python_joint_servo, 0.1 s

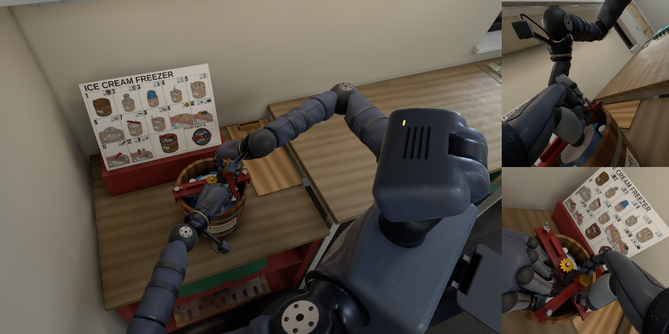R joints 82 34 -89 115 46 -84 82, 524 -70 250, 0 0 -100, 100 2 0, 39, tips 14 19 124, 24 72 125, 6 74 125, -10 41 65, -22 39 58. L joints 55 48 -79 109 137 -17 -76, 461 -9 233, 14 -66 -74, -17 72 -67, 0, tips 21 -44 80, 17 -46 124, 6 -44 74, -10 -40 67, -22 -39 60. Torso joints 725. Base. Camera 100 396 1063, 36 -51 -78, -76 -64 6
right.servo_j([1.436, 0.589, -1.549, 2.010, 0.807, -1.464, 1.430])
right.gripper.move(0.039)
right.move_thumb(0.014, 0.019, 0.124)
right.move_index(0.024, 0.072, 0.125)
right.move_middle(0.006, 0.074, 0.125)
right.move_ring(-0.010, 0.041, 0.065)
right.move_little(-0.022, 0.039, 0.058)
left.servo_j([0.955, 0.834, -1.373, 1.911, 2.389, -0.294, -1.329])
left.gripper.move(0.000)
left.move_thumb(0.021, -0.044, 0.080)
left.move_index(0.017, -0.046, 0.124)
left.move_middle(0.006, -0.044, 0.074)
left.move_ring(-0.010, -0.040, 0.067)
left.move_little(-0.022, -0.039, 0.060)
torso.move(0.725)
base.move(0.000, 0.000, 0.000)

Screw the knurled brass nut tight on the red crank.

right.servo_j([1.437, 0.608, -1.545, 1.991, 0.828, -1.380, 1.314])
right.gripper.move(0.038)
right.move_thumb(0.015, 0.020, 0.124)
right.move_ring(-0.010, 0.040, 0.066)
right.move_little(-0.022, 0.039, 0.059)
left.servo_j([0.952, 0.835, -1.370, 1.910, 2.389, -0.297, -1.330])
left.move_thumb(0.022, -0.045, 0.081)
left.move_index(0.017, -0.048, 0.124)
left.move_middle(0.006, -0.043, 0.075)
left.move_ring(-0.010, -0.040, 0.066)
left.move_little(-0.022, -0.039, 0.061)
